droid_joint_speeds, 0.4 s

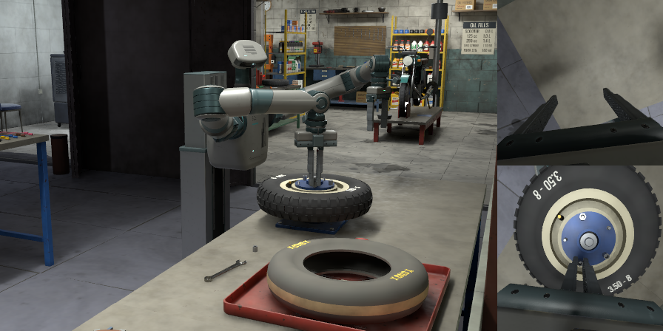R joints 132 66 -125 114 -74 88 102, 501 -414 915, 0 0 -100, 86 52 0, 12. L joints 113 46 -89 104 -69 103 -134, 553 258 1015, 0 -1 -100, -24 -97 1, 114. Torso joints 544. Base. Camera 1076 -2226 1354, -40 89 -20, 91 41 0

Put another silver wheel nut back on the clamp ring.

[0.09, -0.01, -0.13, 0.00, 0.03, -0.06, 1.51, 1.00, 0.00, 0.00, 0.00, 0.00, 0.00, 0.00, 0.00, 0.11, 0.002, 0.000, 0.000, 0.000]
